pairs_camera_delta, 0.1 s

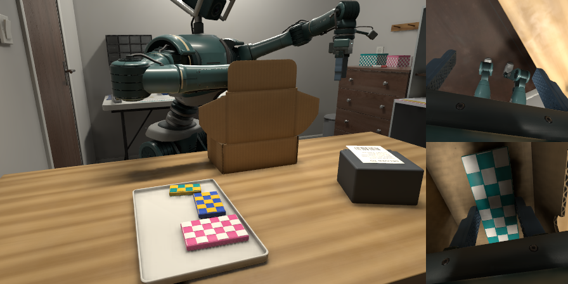R 106 27 817, 3 96 29, -29 -27 92, 50. L 447 -232 1032, 2 96 29, -51 26 -82, 110. Base. Camera 288, -2 -96 -29

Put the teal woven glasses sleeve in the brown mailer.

R: position x=+0 y=+4 z=+1 grip=+15 | L: position x=+0 y=+0 z=+0 | base forward=+0 left=+0 turn_left=+0.0
